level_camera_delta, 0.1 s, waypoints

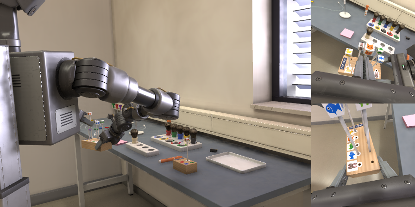R -278 405 1566, -56 65 51, 68 0 74, 70. L -343 299 1600, 57 57 59, 73 -4 -68, 4. Camera 478, -1 13 99, 100 5 0

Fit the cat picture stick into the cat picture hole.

R501499500500500501490 L501501510501499501496
